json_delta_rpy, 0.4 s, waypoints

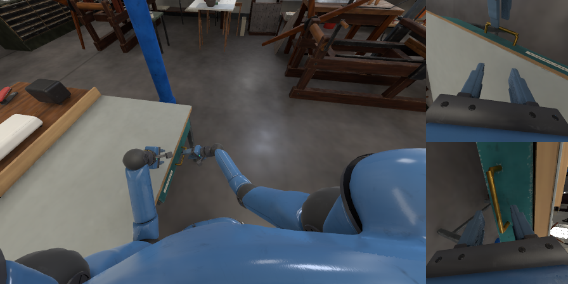R 582 58 741, 31 81 -51, 19 47 86, 49. L 497 174 910, 51 -14 -85, -82 22 -53, 46. Base. Head -11 55. Camera 101 -15 1542, 56 -11 -82, -20 -98 0

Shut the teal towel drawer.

{"right": {"position": {"x": -18.4, "y": -35.8, "z": 21.0}, "rotation": {"roll": -2.1, "pitch": 0.4, "yaw": 0.3}, "grip": 0.57}, "left": {"position": {"x": -0.1, "y": 0.2, "z": 0.2}}}
